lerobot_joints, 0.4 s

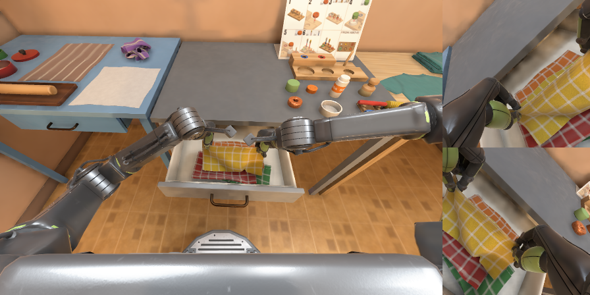R joints 100 47 -119 128 -132 64 -91, 411 -145 824, -11 1 -99, 99 11 -11, 0, tips 22 62 116, 22 74 128, 5 40 120, -10 43 56, -22 42 51. L joints 46 23 -56 114 28 -96 53, 451 44 821, -8 0 -100, -98 19 8, 0, tips 9 -41 124, 18 -48 125, 6 -45 63, -10 -43 56, -22 -42 51. Torso joints 350. Base. Head 0 54. Camera 95 -1 1308, 58 0 -81, 0 -100 0
{"right_j1.pos": 99.8, "right_j2.pos": 46.6, "right_j3.pos": -118.8, "right_j4.pos": 128.2, "right_j5.pos": -131.7, "right_j6.pos": 63.7, "right_j7.pos": -90.6, "right_grip.pos": 0, "right_thumb_x.pos": 22.4, "right_thumb_y.pos": 62.4, "right_thumb_z.pos": 115.9, "right_index_x.pos": 21.8, "right_index_y.pos": 74.2, "right_index_z.pos": 127.6, "right_middle_x.pos": 5.3, "right_middle_y.pos": 39.8, "right_middle_z.pos": 119.6, "right_ring_x.pos": -10.4, "right_ring_y.pos": 42.9, "right_ring_z.pos": 55.8, "right_little_x.pos": -21.8, "right_little_y.pos": 42.1, "right_little_z.pos": 50.9, "left_j1.pos": 46.0, "left_j2.pos": 23.1, "left_j3.pos": -55.7, "left_j4.pos": 114.4, "left_j5.pos": 28.5, "left_j6.pos": -96.3, "left_j7.pos": 52.6, "left_grip.pos": 0, "left_thumb_x.pos": 9.1, "left_thumb_y.pos": -41.5, "left_thumb_z.pos": 123.7, "left_index_x.pos": 17.9, "left_index_y.pos": -48.4, "left_index_z.pos": 124.8, "left_middle_x.pos": 6.4, "left_middle_y.pos": -45.0, "left_middle_z.pos": 62.6, "left_ring_x.pos": -10.0, "left_ring_y.pos": -43.4, "left_ring_z.pos": 55.9, "left_little_x.pos": -21.8, "left_little_y.pos": -41.6, "left_little_z.pos": 51.1, "t1.pos": 350.2, "forward.pos": 0.0, "left.pos": 0.0, "turn_left.pos": 0.0, "pan.pos": -0.1, "tilt.pos": 54.5}

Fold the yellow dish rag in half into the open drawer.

{"right_j1.pos": 98.5, "right_j2.pos": 46.1, "right_j3.pos": -119.1, "right_j4.pos": 126.7, "right_j5.pos": -132.8, "right_j6.pos": 62.8, "right_j7.pos": -90.6, "right_grip.pos": 0, "right_thumb_x.pos": 17.7, "right_thumb_y.pos": 68.9, "right_thumb_z.pos": 112.0, "right_index_x.pos": 21.1, "right_index_y.pos": 64.3, "right_index_z.pos": 126.3, "right_middle_x.pos": 4.6, "right_middle_y.pos": 38.2, "right_middle_z.pos": 118.6, "right_ring_x.pos": -10.6, "right_ring_y.pos": 43.3, "right_ring_z.pos": 55.6, "right_little_x.pos": -21.4, "right_little_y.pos": 42.1, "right_little_z.pos": 50.8, "left_j1.pos": 45.6, "left_j2.pos": 23.1, "left_j3.pos": -55.9, "left_j4.pos": 112.5, "left_j5.pos": 27.9, "left_j6.pos": -94.4, "left_j7.pos": 51.8, "left_grip.pos": 0, "left_thumb_x.pos": 17.3, "left_thumb_y.pos": -62.9, "left_thumb_z.pos": 114.9, "left_index_x.pos": 21.0, "left_index_y.pos": -26.8, "left_index_z.pos": 113.8, "left_middle_x.pos": 6.4, "left_middle_y.pos": -44.7, "left_middle_z.pos": 63.2, "left_ring_x.pos": -10.3, "left_ring_y.pos": -42.9, "left_ring_z.pos": 56.1, "left_little_x.pos": -21.1, "left_little_y.pos": -40.8, "left_little_z.pos": 51.7, "t1.pos": 350.2, "forward.pos": -0.1, "left.pos": 0.0, "turn_left.pos": 0.0, "pan.pos": 0.0, "tilt.pos": 54.4}
